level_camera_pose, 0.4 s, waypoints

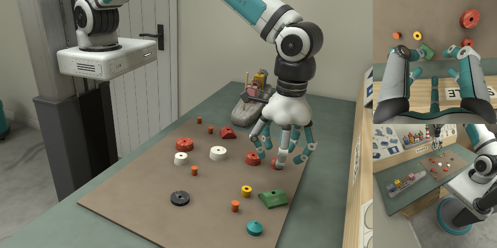R 218 350 560, 0 100 1, 100 0 4, 64, tips 0 -40 147, 38 -12 147, 23 32 147, -23 32 147, -37 -12 147. Base. Camera 1292, 0 44 90, 100 -1 0
R555588390500600501600500504064t500500500i500500500m500500500r500500500l500500500 B500500500

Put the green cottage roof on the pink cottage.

R553595379500600500600500499063r500500499
